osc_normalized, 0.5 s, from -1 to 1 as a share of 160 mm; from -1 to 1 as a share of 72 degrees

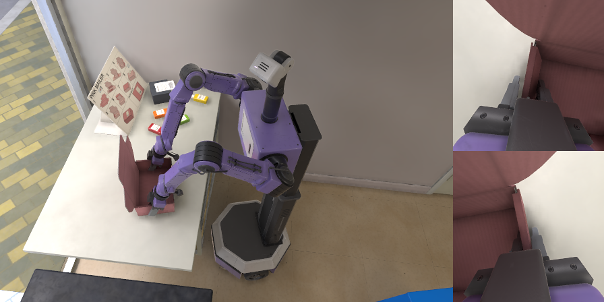R 556 -131 21, 39 -8 -92, -3 -100 7, 17. L 561 117 36, 42 3 -91, 0 -100 -4, 37. Base. Camera 409 857 1394, -14 -60 -79, -98 17 5

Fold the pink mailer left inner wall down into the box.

[-0.002, -0.001, -0.005, 0.000, 0.000, 0.000, 0.68, 0.000, 0.029, 0.020, 0.029, -0.006, 0.005, 0.38, 0.000, 0.000, -0.001]
